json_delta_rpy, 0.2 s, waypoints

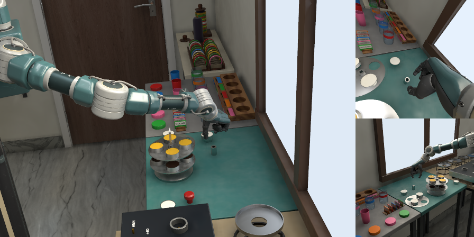R 681 -235 906, -11 25 -96, 91 41 0, 22, tips 15 21 124, 15 72 126, 6 43 75, -10 40 67, -21 39 60. Base. Camera 125 -1631 1745, 26 85 -46, 94 -34 -9

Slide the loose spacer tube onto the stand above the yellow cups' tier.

{"arm": {"position": {"x": 15.4, "y": 7.4, "z": -27.3}, "rotation": {"roll": 2.8, "pitch": 1.2, "yaw": -8.1}, "grip": 0.21, "thumb": {"thumb_x": 0.0, "thumb_y": 1.7, "thumb_z": -0.1}, "index": {"index_x": -0.1, "index_y": -1.6, "index_z": -0.1}, "middle": {"middle_x": -0.1, "middle_y": 0.2, "middle_z": -0.4}, "ring": {"ring_x": 0.0, "ring_y": 0.0, "ring_z": -1.1}, "little": {"little_x": 0.4, "little_y": 0.0, "little_z": -0.5}}, "base": {"forward": -0.1, "left": 0.1, "turn_left": 0.0}}
